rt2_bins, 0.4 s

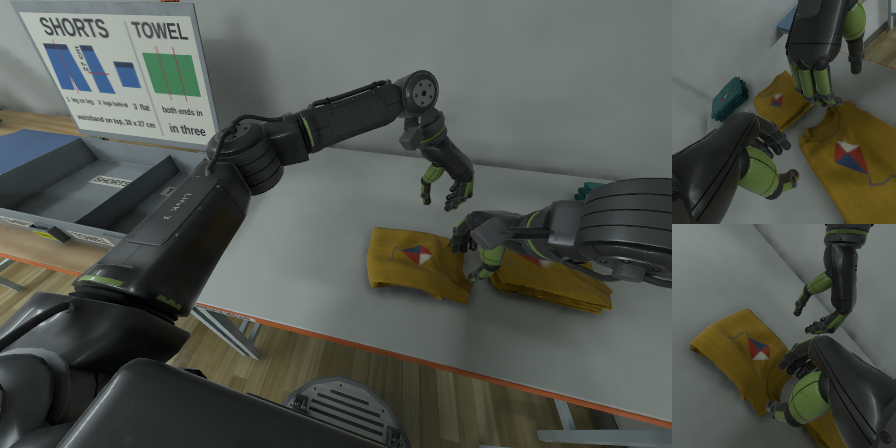R 374 -142 127, -3 -1 -100, 95 30 -3, 45, tips 15 17 125, 21 77 125, 4 77 126, -13 78 121, -27 80 109. L 514 -96 134, 0 -1 -100, 10 100 -1, 29, tips 15 -26 124, 21 -69 125, 4 -70 125, -13 -69 122, -28 -71 109. Base. Camera 99 20 461, 65 18 -73, 27 -96 0

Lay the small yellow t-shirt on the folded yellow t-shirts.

0 127 155 125 129 126 174 134 128 128 128 128 128 128 128 128 128 128 128 128 128 128 128 125 150 123 128 128 132 181 128 130 129 128 128 128 128 129 128 128 128 128 128 128 128 128 128 128
